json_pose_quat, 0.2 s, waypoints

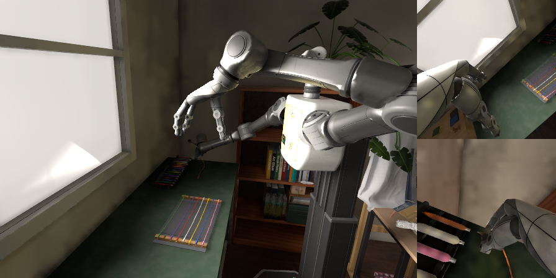R 586 -762 23, 26 -6 -96, -21 -98 0, 0, tips 18 43 122, 19 58 123, 7 48 70, -11 46 63. L 482 379 548, 0 1 -100, -94 34 0, 104, tips 9 10 133, 25 -112 135, 6 -113 135, -11 -113 131. Base. Camera 451 1007 718, 2 -96 -29, -100 -3 2
{"right": {"position": [0.586, -0.762, 0.023], "rotation": [0.014, 0.985, -0.104, 0.134], "gripper": 0.000, "thumb": [0.018, 0.043, 0.122], "index": [0.019, 0.058, 0.123], "middle": [0.007, 0.048, 0.070], "ring": [-0.011, 0.046, 0.063]}, "left": {"position": [0.482, 0.379, 0.548], "rotation": [0.002, -0.574, 0.819, 0.002], "gripper": 0.104, "thumb": [0.009, 0.010, 0.133], "index": [0.025, -0.112, 0.135], "middle": [0.006, -0.113, 0.135], "ring": [-0.011, -0.113, 0.131]}, "base": [0.000, 0.000, 0.000]}

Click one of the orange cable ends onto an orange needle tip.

{"right": {"position": [0.590, -0.762, 0.022], "rotation": [0.013, 0.986, -0.101, 0.130], "thumb": [0.018, 0.047, 0.120], "index": [0.019, 0.055, 0.121], "middle": [0.007, 0.048, 0.071], "ring": [-0.011, 0.045, 0.063]}}
